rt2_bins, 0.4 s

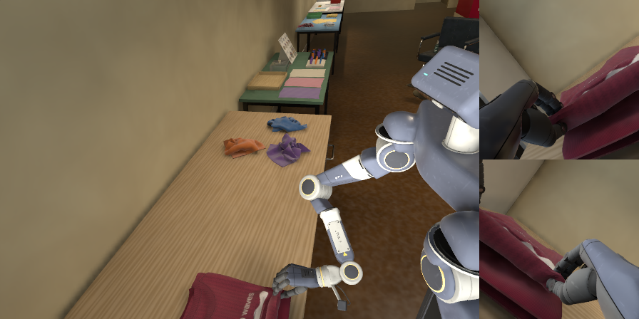R 424 18 894, 66 6 -75, 75 6 66, 4, tips 21 39 124, 20 59 126, 4 56 125, -13 51 122, -27 52 109. L 451 223 894, 66 -10 -75, -74 12 -67, 5, tips 12 -38 124, 22 -58 126, 4 -58 126, -13 -52 122, -28 -53 109. Base. Camera 387 616 1801, 17 -83 -54, -99 -14 -9

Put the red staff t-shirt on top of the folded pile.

0 125 128 125 127 127 127 254 128 128 128 128 128 128 128 128 128 128 128 128 128 128 128 126 129 125 128 127 128 254 128 128 128 128 128 128 128 128 128 128 128 128 128 128 128 128 128 128
